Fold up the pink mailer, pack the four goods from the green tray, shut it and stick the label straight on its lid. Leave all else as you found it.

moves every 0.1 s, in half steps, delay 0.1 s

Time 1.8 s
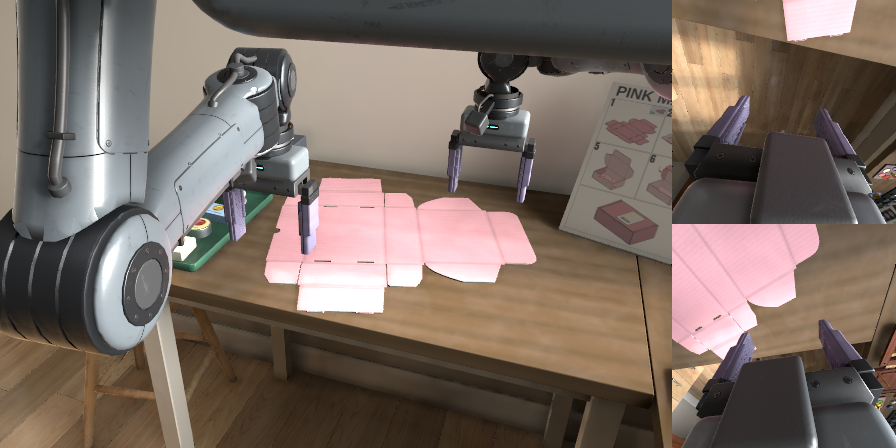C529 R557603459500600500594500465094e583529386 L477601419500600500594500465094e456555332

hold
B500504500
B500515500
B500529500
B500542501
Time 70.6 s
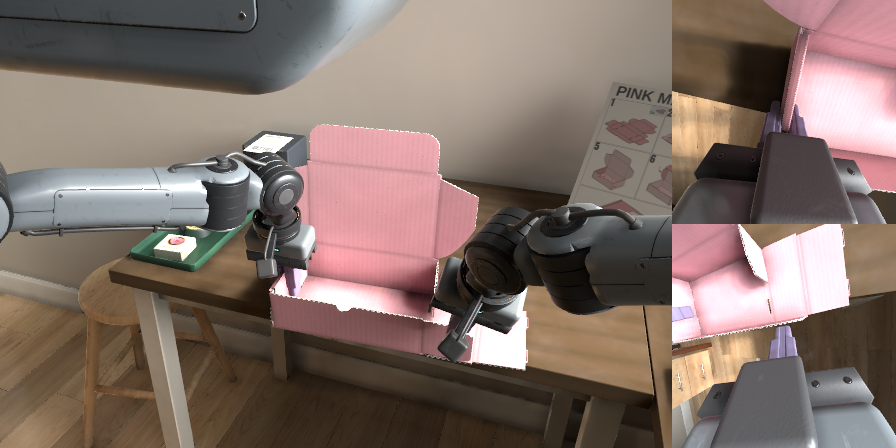C529 R538627403493585552593525472000e590540309 L478638444504597522596503471012e401567385

R515508553496498501500
R507494568494498501500
R489494568494500501500
R465494559494500501500
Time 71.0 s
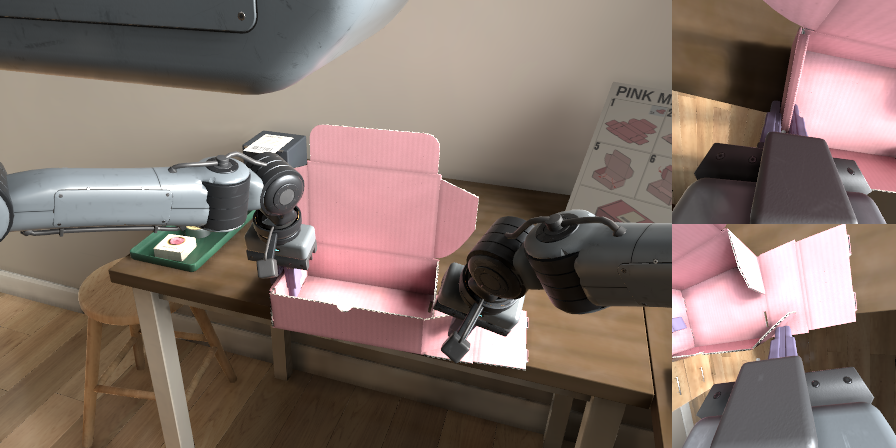C529 R539632410492586551593525473000e587545315 L478638444504597522596503472012e401567385

R450496549494498501500e470536548
R439498530494498501500
R435500512496498501500
R437502494
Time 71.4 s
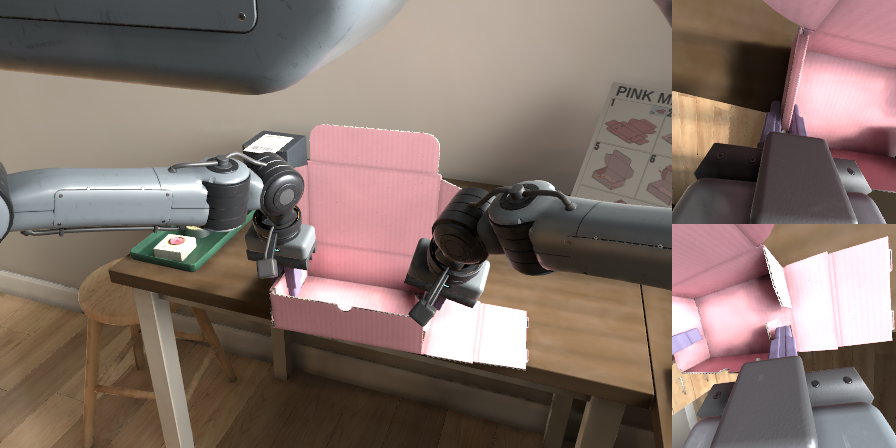C529 R530631423491588547593525472000e580553325 L478638444504597522596503471012e401567385

R452500484498500500500
R478482487500502500500
R500462498504502499500
R512454502
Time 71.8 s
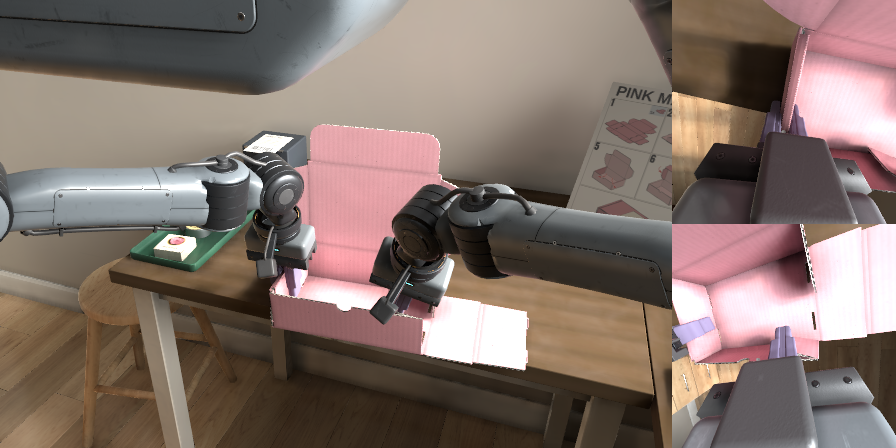C529 R520629421490588546593525472000e576556325 L478638444504597522596503471012e401567385

R512456502504500499500
R508472501
Re509496505
hold
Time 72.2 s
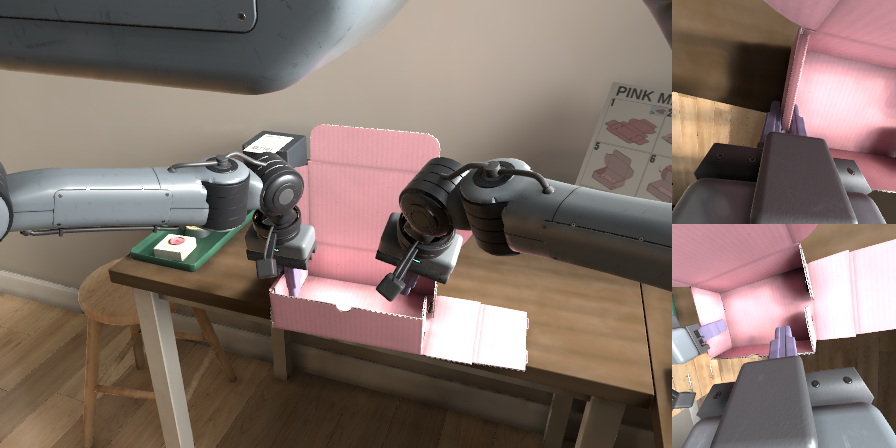C529 R522620422491587548593525472000e579554324 L478638444504597522596503471012e401567385

hold
hold
hold
hold
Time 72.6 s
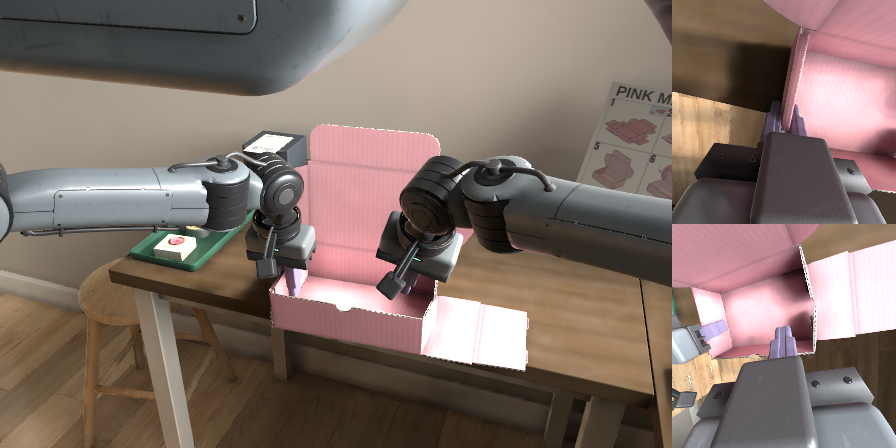C529 R522620422491587548593525473000e579554324 L478638444504597522596503471012e401567385

R518504482503502496540 L498502498500500502500
R537508461507506493540 L500500500500502502500
R561514438513510490540 L502498502500504502500
R575516424519512488540 L501498504500508502500
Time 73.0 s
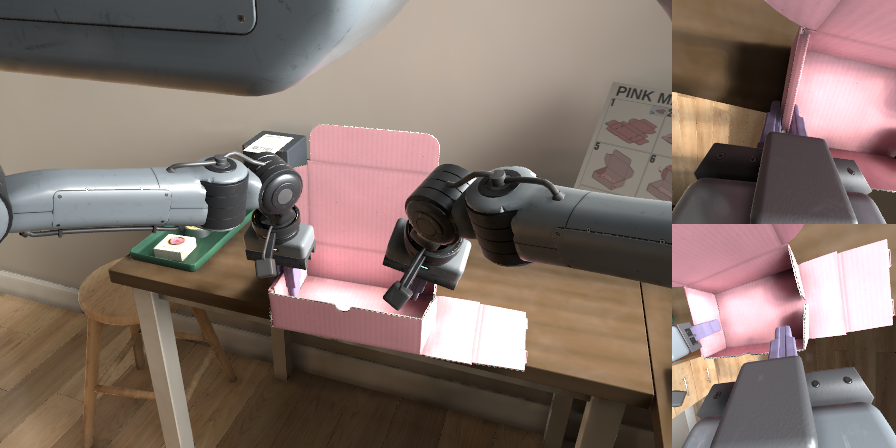C529 R526621418494586551593523471000e583551321 L478638444505598522596502471012e401567384

R584520415518512486540 L501500504500508502500
R580528417520510483540 L501502504500508502500
R571550428523508475540 L501504504
R562572437524506471532 L498506500
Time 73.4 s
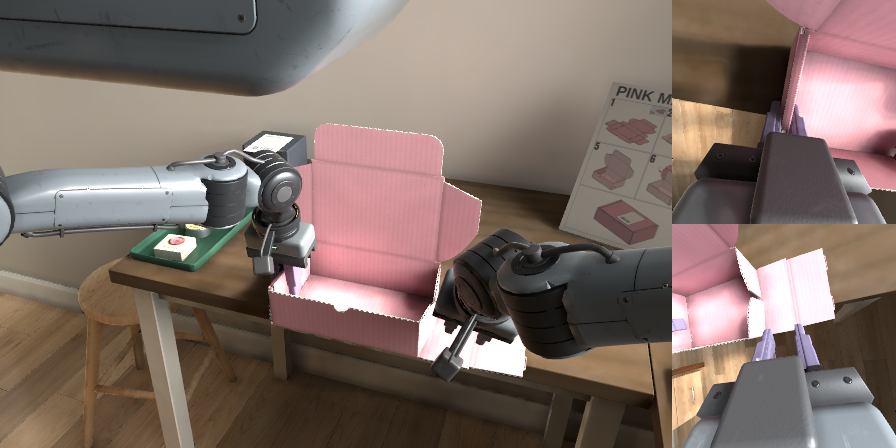C529 R541625403505580560592519467031e590540308 L479638445506598521594502466012e402567384

R550586451524504471500 L496506501500502502500
R542592468521504473500
R530584498514504480500e438554522
R523568525509502489500
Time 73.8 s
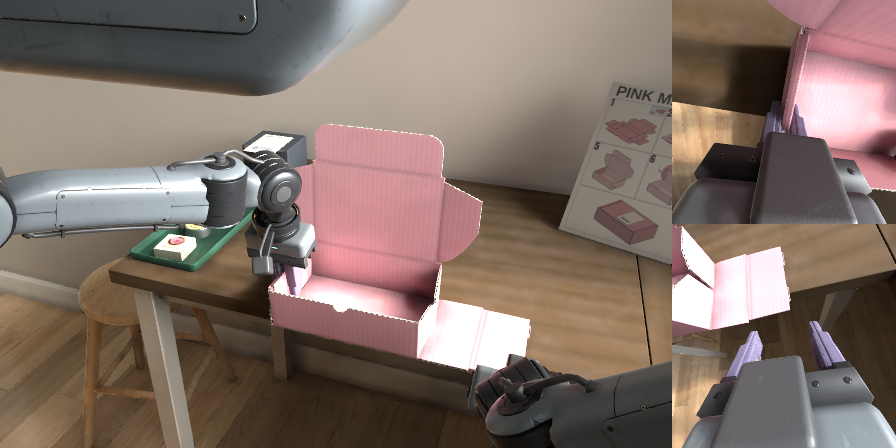C529 R555643390525563574594504465070e578547304 L479638445507598521594501465012e402568384

R525538549
R521510554500500498500
R518476542498500500500
R507450523
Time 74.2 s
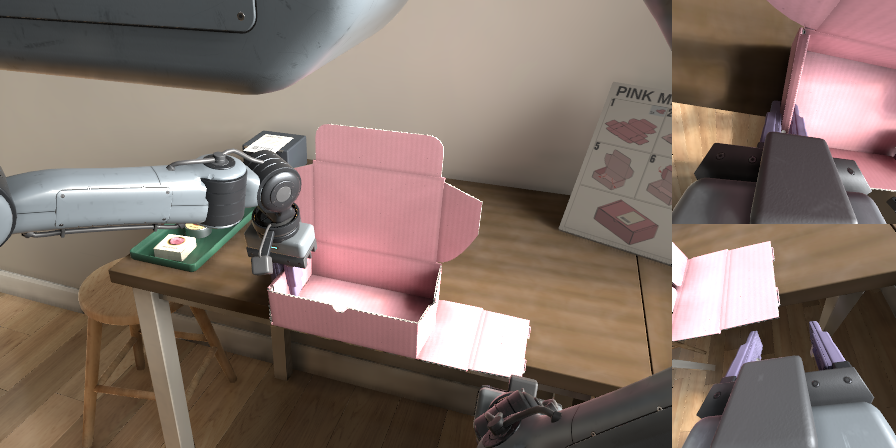C529 R560652398528558576594500465070e573554311 L479638445507598521593501464012e402567383

R497434510499500504500
R485426510499500508500
R478426515498500512500e539468493
R470430520496500513500e534474500 L498504498
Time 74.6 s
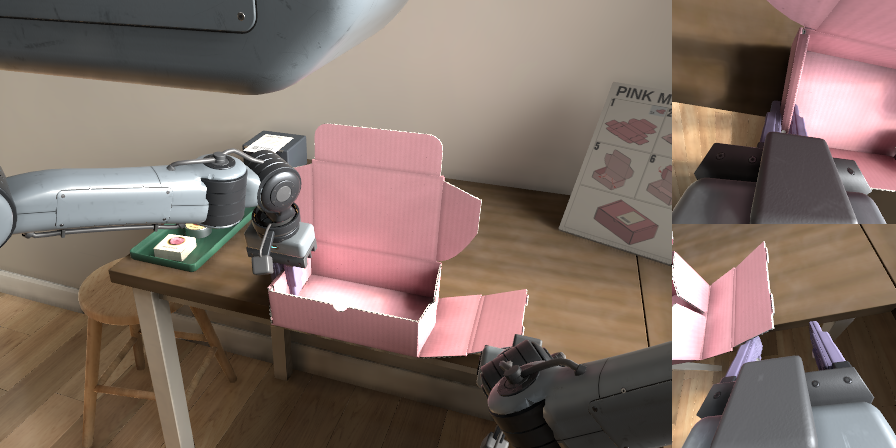C529 R559639402526560575594503465070e580548308 L479638445507598521594501465012e402567383

R461436525494500515500e525482503
R453444530492498517500
R446454537486498520500
R445466539480498521500
